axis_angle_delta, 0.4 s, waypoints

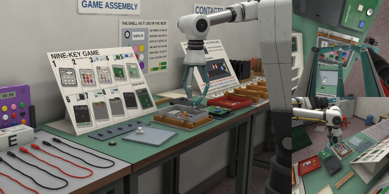R 435 -157 848, 1 0 -100, -97 24 -1, 8, tips 0 -10 199, 9 5 199, -9 6 199. Camera -253 887 1151, 65 -73 -22, -75 -67 1

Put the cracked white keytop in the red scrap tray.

position: 1.0 -15.3 2.1; rotation: 0.08 0.99 -0.14 0.4; gripper: 0.0; thumb: 0.0 0.6 -0.2; index: -0.8 -0.5 -0.3; middle: 0.8 -0.5 -0.3
